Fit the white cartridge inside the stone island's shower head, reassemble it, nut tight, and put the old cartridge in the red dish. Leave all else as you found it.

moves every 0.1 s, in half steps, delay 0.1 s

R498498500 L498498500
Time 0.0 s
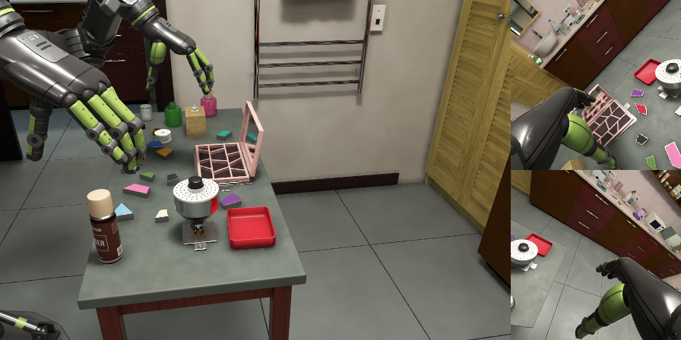C529 R455554359499600500600501495096t515488623i521606624m504606625r487607622l472604602e402533294 L463567465500600500400500504096t515512623i521394624m504394625r487393622l472396602e397561513

B505502501
B517508504
B530514508
B538518511
B537517510
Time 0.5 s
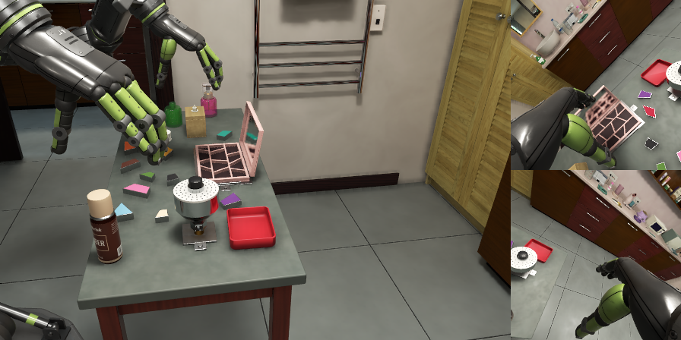C529 R464554365500600501600500497096t515488623i521606624m504606625r487607622l472604602e410533298 L470566470501600500400501502096t515512623i521394624m504394625r487393622l472396602e402561517

B528513507
B512505503
hold
hold
hold
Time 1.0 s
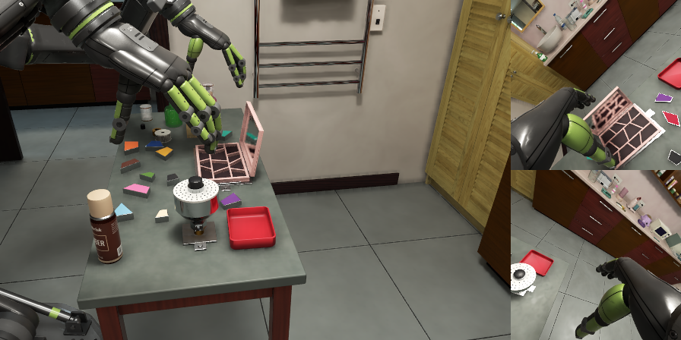C529 R473554371500600500600500499096t515488623i521606624m504606625r487607622l472604602e423532304 L478566476501600500400501501096t515512623i521394624m504394625r487393622l472396602e411561523

hold
hold
hold
hold
hold
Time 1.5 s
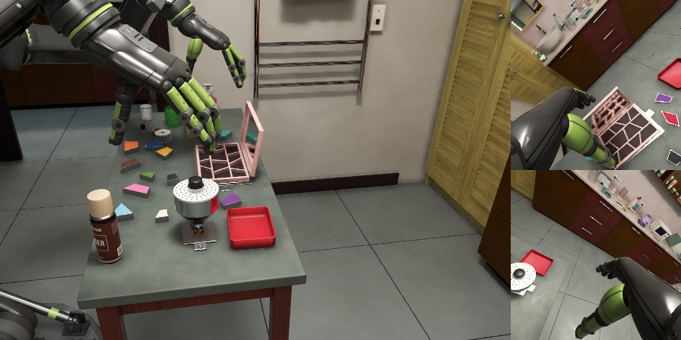C529 R475555371499600500600501499096t515488623i521606624m504606625r487607622l472604602e424532304 L479567476500600500400500501096t515512623i521394624m504394625r487393622l472396602e411561523

hold
hold
Lr500502500
Li501500500m501500500r500520501l501508504
Li502500500r501551487l503537506
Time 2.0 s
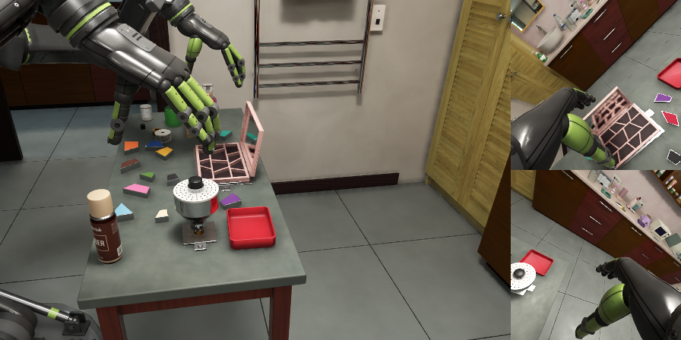C529 R475554371499600500600501499096t515488623i521606624m504606625r487607622l472604602e424532304 L479567476500600500400500500096t515512623i521394624m504394625r488400622l472398603e411561523

Li502500500m502500500r502561457l507561486
Lr502539448l506551460
Lr502513465l504524457
Lr501501488l500503476
Ll500500492
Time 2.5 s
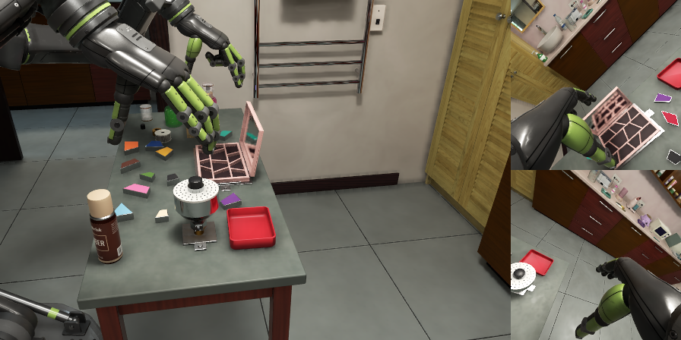C529 R475554371499600500600501499096t515488623i521606624m504606625r487607622l472604602e424532304 L479567476500600500400500501096t515512623i523394624m506394625r490460570l479461565e411561523

Lr500500496l500500495
Ri499500500m500493500r500499500
Ri497500500m500467494r500480501l501492504 Lr500500498
Ri495500500m501445473r501448487l503463506 Lr500500499
Rm502451457r502439457l507439486
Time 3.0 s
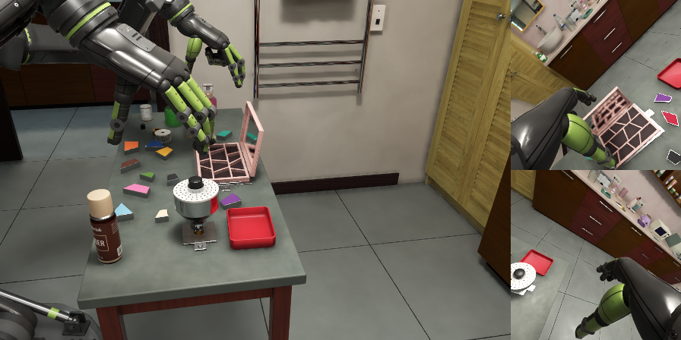C529 R475554371499600500600501499084t515488623i518605624m504569616r488579621l473589608e424532304 L479567476500600500400500501096t515512623i523394624m506394625r490460566l478461560e411561523

Ri497500500m502475462r502461448l506449460
Rm501493480r502488463l504476457
Rm500498493r501499489l500497473
Rm500499495r500500498
R497500497t500505501i500491501r500500497l500500495 L499498498t500495501i500507501m500506500
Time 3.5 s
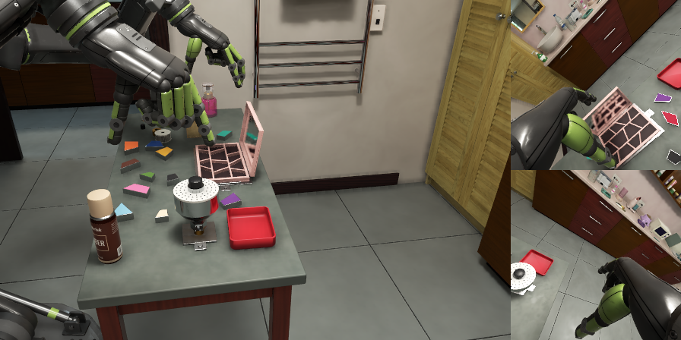C529 R475554371499600500600501499071t515488623i515605624m506543577r490540570l478539562e424532304 L479567476500600500400500501096t515512623i523394624m506394625r490460566l478461560e411561523

R495510486t500512501i500484500 L498500489500506500500t500488501i500515501m500512500
R490524471500502500500t500514501i500485496 L497502477500514500500t500487501i501514501m500512500
R485540449500506500500t500512497i500486486 L497506462500524500500t500487500i501511500m500512500
R481554434500506498500t500510491i501488484 L495508450500530500500t500488500i500511500m500512500
R478564425500506498500t500512483i501490489 L495510443500534500500t500487500i500510500m500512500
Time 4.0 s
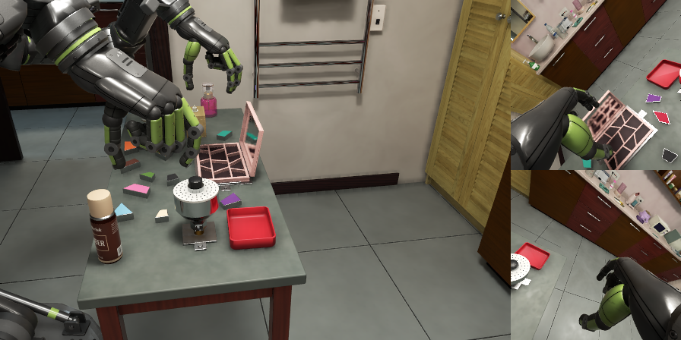C529 R472563362500600500600500496039t515507621i516579612m506543575r490540566l478539559e417538295 L479569469500600500401500516065t515494624i524415626m506412625r490460566l478461560e413562521

R477568421500506500500t500509486i500497496 L497510442500538500500t500488500i500511500m500512500
R478566425500508500500t500508491i500498499 L498510440500538500500t500491500i500505500m500507500
R481558432t500504497i500498499 L497510442500538500500t500497500i500505500m500505500
R483544449500504500500t500504499i500498500 L495512441498538500500t500498500m500503500
R487528466500504500500i500497499m500500499r500500499 L495512441498538500500t500496499i500504499m500503499l500499499
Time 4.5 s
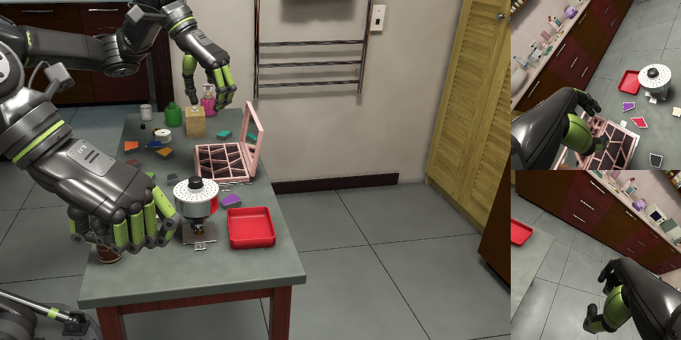C529 R467580343500600501600500490025t516519606i516574607m506543575r490540566l478539559e400546282 L479572453500600500413500550042t515482624i524426626m506425625r490460566l478461560e418565515

R493512484t501507499i501492498m500500497r500500497l500501498 L497512444500538500500t501483497i499509498m500509498r500499498l501499498
Rt500501500i500498500m500500499r500500499l500501500 L497510444500536498500t500496500i500502500m500502500r500499500l501500500
Rt501499500i500503501m500500501r500500501 L497510442499536498500t500504501i500496501m500498501r500500501
L495510441498538500500l500500501
Rt500499500 L497510444500538500500i500497500
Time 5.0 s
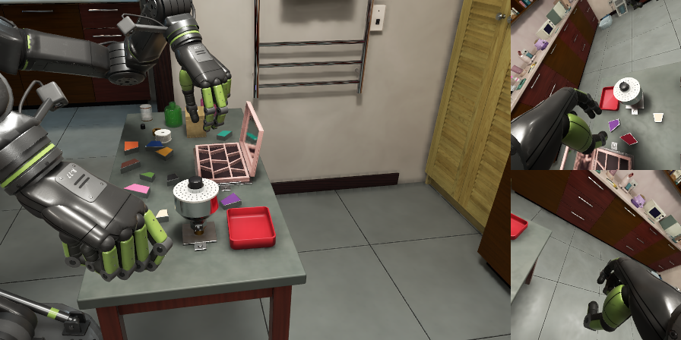C529 R466581341500600500599500489022t517521606i517573607m506543574r490540566l478540559e397546281 L478576437500600500436500577036t515478624i524427626m506427625r490460566l479461560e425568506

L497512442500538500500
L495512441500536500500
L495510443498536500500
L497510444498538500500
L497512444500538500500
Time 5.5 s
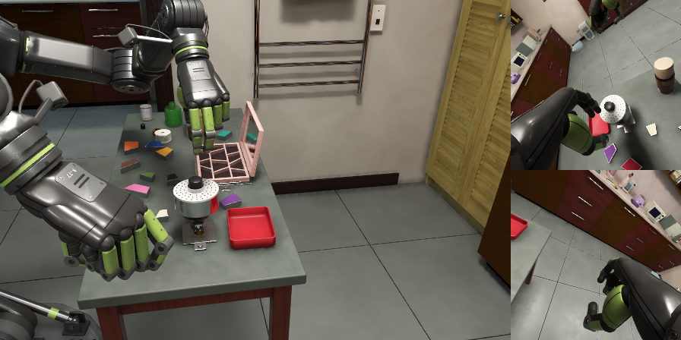C529 R466581341500600500599500489023t516521606i517574608m506543574r490540566l478540559e397546281 L478579421500600500467500594038t515480624i524426625m506426625r490460566l479461560e431569494

L496512446500536500500
L496512454500532500500
L497516470498520500500
L497520485499508498500
L499516498
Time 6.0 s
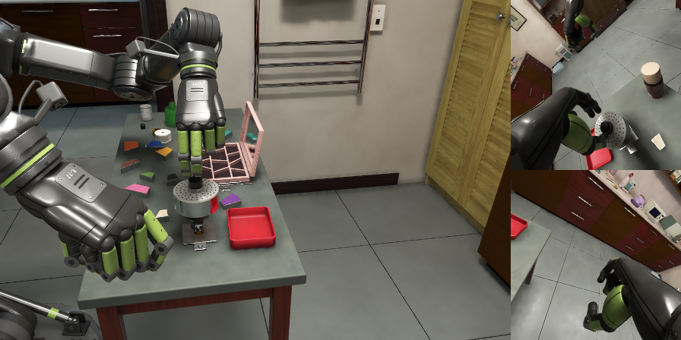C529 R466581341500600500599500489023t516521606i517574608m506543574r490540566l478540559e397546281 L477584411500600500489500599038t515480624i524426625m506426625r490460566l479461560e434570485

L498504500500502500500
hold
L498498501
hold
hold
L497496503
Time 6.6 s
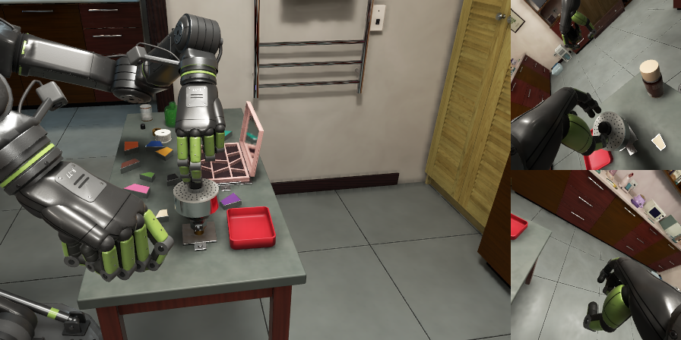C529 R466581341500600500599500489023t516521606i517574608m506543574r490540566l478540559e397546281 L477585410500600500490500600038t515480624i524426625m506426625r490460566l479461560e434570485

R497496503
L497496503
hold
hold
L500498502
L501498504
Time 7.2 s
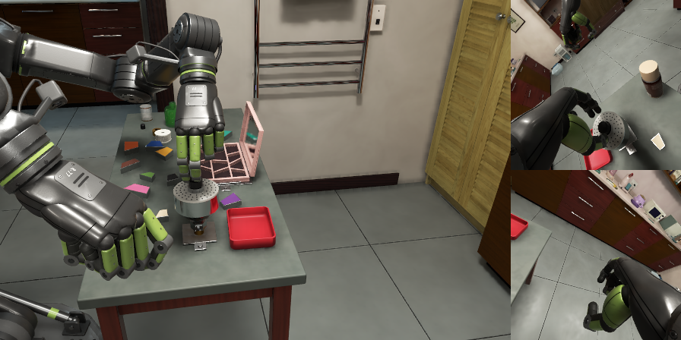C529 R466581341500600500599500489023t516521606i517574608m506543574r490540566l478540559e398546281 L477585411500600500490500600038t515480624i524426625m506426625r490460566l479461560e434570485

L503500507
L503502507
L501506504
L499508504
L497510503
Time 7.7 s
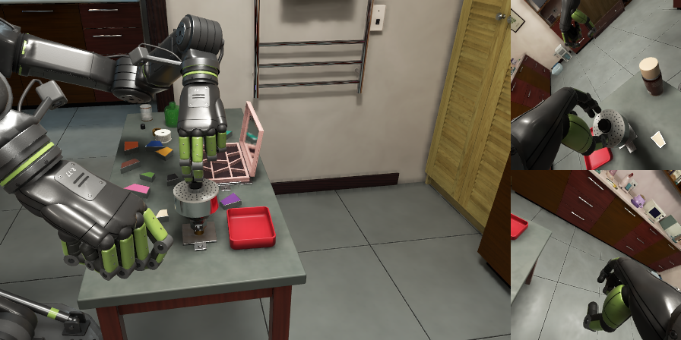C529 R466581341500600500599500489023t516521606i517574608m506543574r490540566l478540559e398546281 L478586412500600500490500600038t515480624i524426625m506426625r490460566l479461560e434571485

L498510501
L498508501
L498508501
L498508501
L500508502
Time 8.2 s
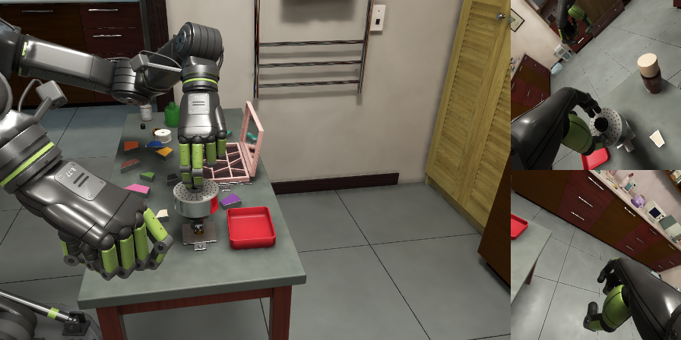C529 R466581341500600500599500489023t516521606i517574608m506543574r490540566l478540559e398546281 L478589412500600500490500600038t515480624i524426625m506426625r490460566l479461560e433573486

L500510502
L498510501
L498508501
L498508501
L498508501
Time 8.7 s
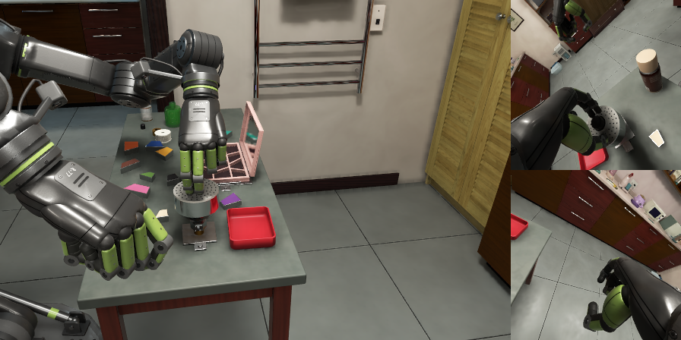C529 R466581341500600500599500489023t516521606i517574608m506543574r490540566l478540559e398546281 L478592412500600500490500600038t515480624i524426625m506426625r490460566l479461560e433574486

L498508501
L500498502
Lt500501500
hold
hold
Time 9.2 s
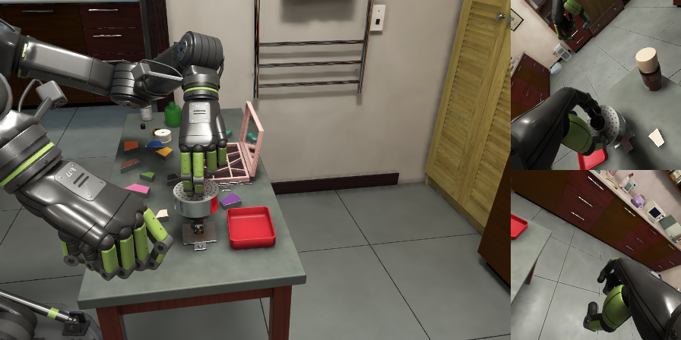C529 R466581341500600500599500489023t516521606i517574608m506543574r490540566l478540559e398546281 L478592412500600500490500600039t515480624i524426625m506426625r490460566l479461560e432574486

L498498501
hold
L498496501
L498488501500498500500m501499500
L498482500t500495500i500505500m500505500
L500486500498494500500m500505500
L500494502498490500500t500495500i500505500m500505500
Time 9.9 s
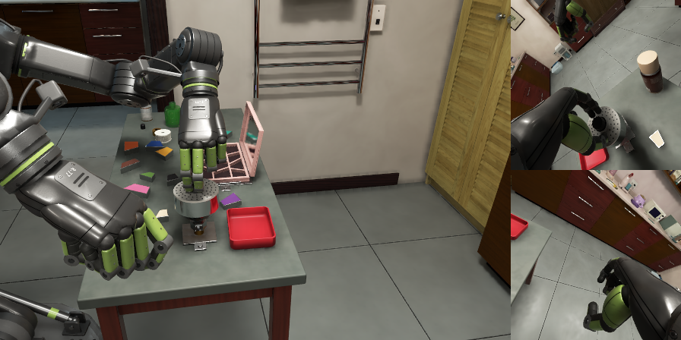C529 R466581341500600501599500489023t516521606i517574608m506543574r490540566l478540559e398546281 L478590411500600500488500599032t515477624i524430625m506430625r490460566l479461560e433573486

L497498503500486500500t500496500i500505500m500505500
L498498501500484500500t500496500i500505500m500505500
L498498500500482500500t500496500i500505500m500505500
L500498502500482500500t500496500i500505500m500500499
L499498504500482500500t499496500i500499500m500499500
